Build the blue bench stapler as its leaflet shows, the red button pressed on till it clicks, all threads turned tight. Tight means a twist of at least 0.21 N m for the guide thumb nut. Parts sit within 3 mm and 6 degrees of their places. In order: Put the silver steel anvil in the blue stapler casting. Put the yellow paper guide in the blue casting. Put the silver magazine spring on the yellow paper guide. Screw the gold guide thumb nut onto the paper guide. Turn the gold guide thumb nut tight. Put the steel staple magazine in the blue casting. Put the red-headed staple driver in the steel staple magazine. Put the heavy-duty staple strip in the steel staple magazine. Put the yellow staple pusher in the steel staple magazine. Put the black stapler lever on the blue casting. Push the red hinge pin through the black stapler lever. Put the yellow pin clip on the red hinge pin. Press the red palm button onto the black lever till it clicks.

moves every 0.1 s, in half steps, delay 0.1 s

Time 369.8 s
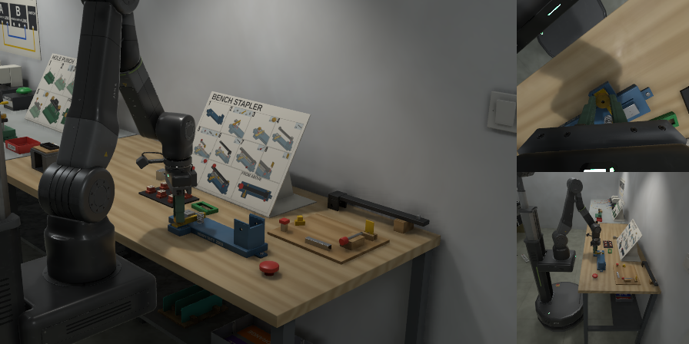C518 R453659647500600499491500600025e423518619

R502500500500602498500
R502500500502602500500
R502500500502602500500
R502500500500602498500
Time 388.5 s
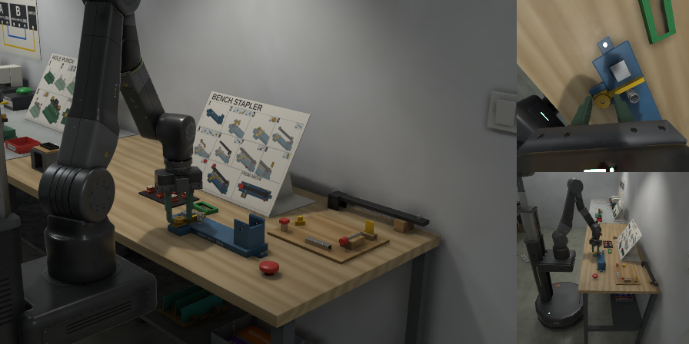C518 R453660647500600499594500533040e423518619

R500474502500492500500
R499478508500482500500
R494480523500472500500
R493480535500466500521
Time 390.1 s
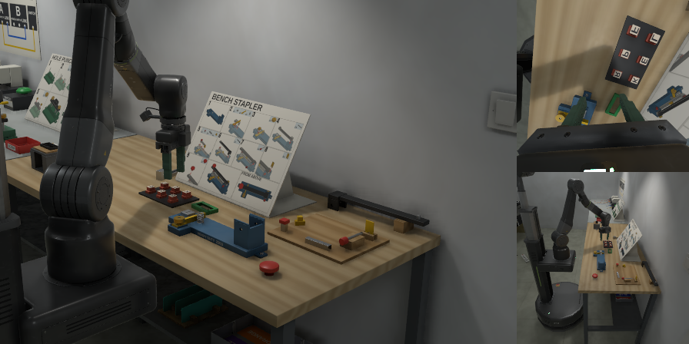C518 R445642690500600499531501595061e416521629

R487484572500464500500
R487484574500464500500
R487484576502466500500
R485486576502466500500
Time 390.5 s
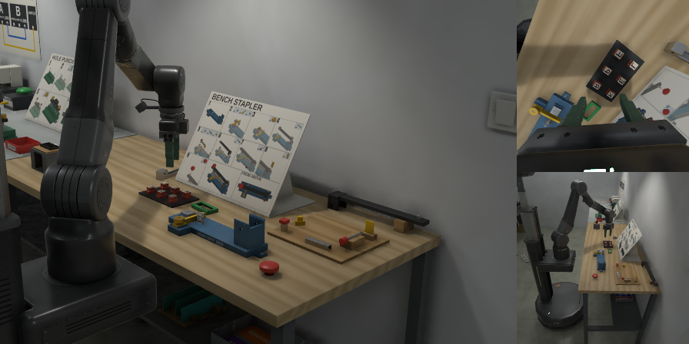C518 R442639707500600500503500600061e415526638

R485486576500464500500
R488488578500464500500
R488488578500464500500
R487490576502464500500
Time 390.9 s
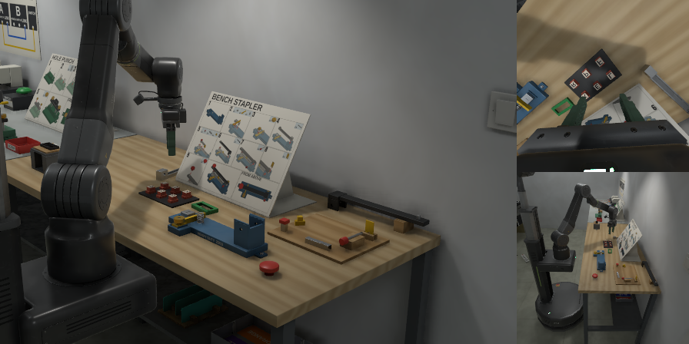C518 R439636724500600499476501597061e414533649

R488492578502466500500
R488492578500466500500
R486494578500464502500
R486496580502464502500
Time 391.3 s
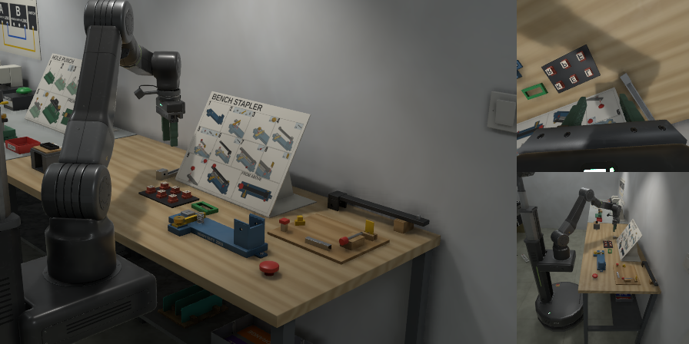C518 R436634742500600499450501587061e413543661

R488500580502464500500
R490504579500464500500
R490510579500464500500
R490516579502466500500
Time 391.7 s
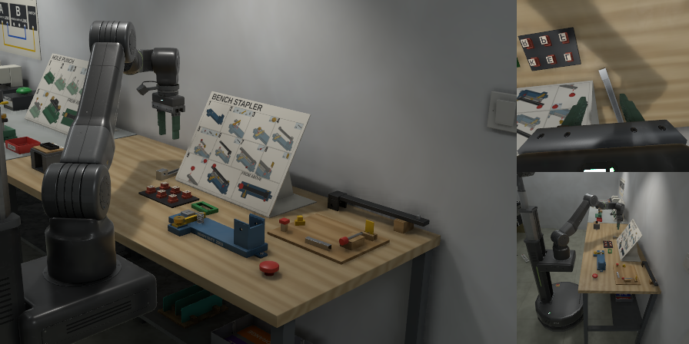C518 R434635761500600499428501570061e412559675

R491526571502474500500
R494534561502482500500
R498540542502490500500
R502540524
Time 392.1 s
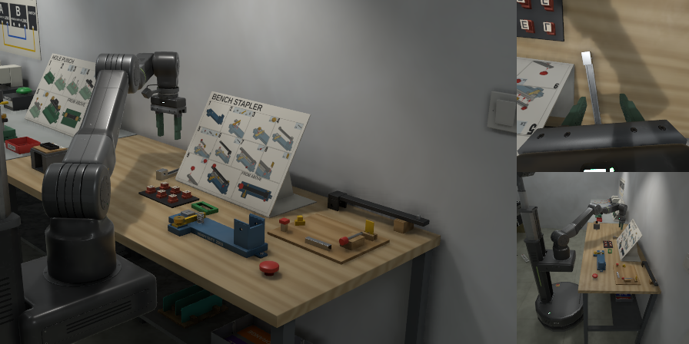C518 R432642776500600500417500555061e412581686

R505530510
R504518500
R502506498
R500502496
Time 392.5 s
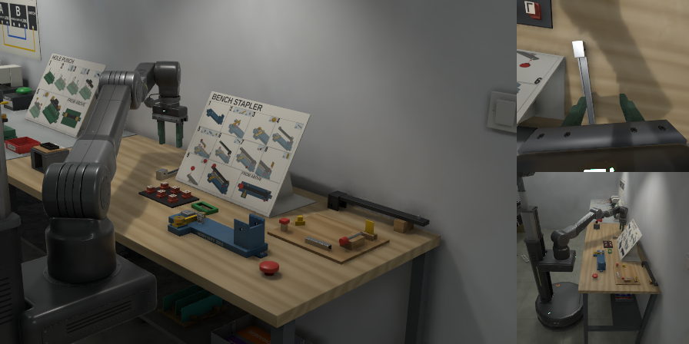C518 R432648778500600500416500555061e412585688

hold
hold
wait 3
R500496496
hold
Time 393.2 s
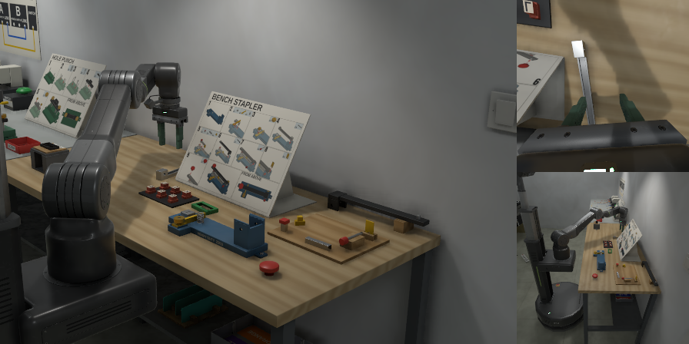C518 R432649778500600500416500555061e412584687

hold
hold
R507508491500500500492
R515522488
R521532486
